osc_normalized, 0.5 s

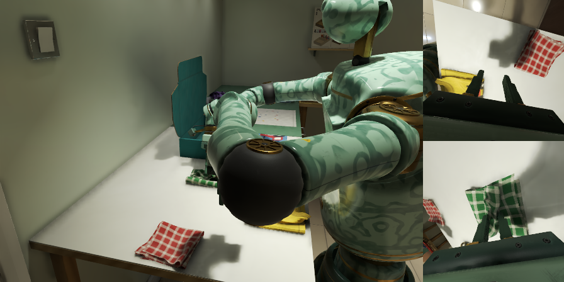R 523 -83 807, -1 47 -88, 1 -88 -47, 20. L 383 207 895, -1 0 -100, 100 1 -1, 42. Base. Camera 284 767 1266, 24 -90 -37, -97 -26 0

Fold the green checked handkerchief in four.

[0.010, 0.057, 0.149, -0.376, -0.001, -0.004, 0.78, 0.000, 0.000, 0.000, 0.000, 0.000, 0.000, 0.23, 0.000, 0.000, 0.000]
